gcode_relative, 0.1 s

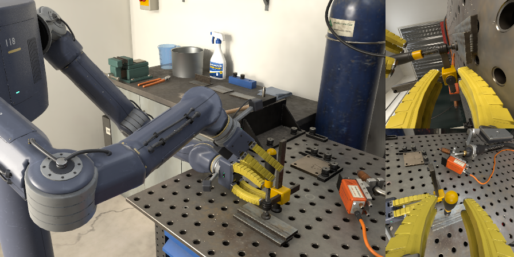R 743 -113 166, 68 28 -68, 42 -91 5, 54. L 750 -42 51, 75 -66 -6, -1 9 -100, 36. Camera 653 -954 618, -10 91 -39, 99 11 0

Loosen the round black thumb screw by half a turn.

T1 G91 G1 X3.7 Y1.4 Z-3.5 A0.0 B0.0 C0.0 S52.3
T2 G91 G1 X2.5 Y-2.6 Z-0.1 A0.0 B0.0 C0.0 S34.4
